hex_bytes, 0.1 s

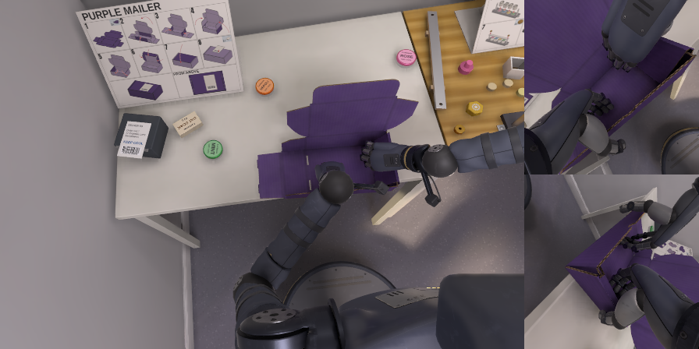R 261 917 382, 13 80 59, -98 21 -7, 47, tips 15 14 124, 21 80 126, 4 72 125, -12 71 122, -28 72 109. L 123 926 288, -1 98 -20, -8 -20 -98, 64, tips 15 -7 124, 21 -86 125, 4 -86 125, -12 -86 122, -28 -87 110. Base. Camera 1772, -8 94 34, 100 8 0

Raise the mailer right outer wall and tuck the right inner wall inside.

8027F381D7FE7FE8199AA8008228008007EC80580080080080080080080080080080080080080080080054F800800800800800800800800800800800800800800800800800800
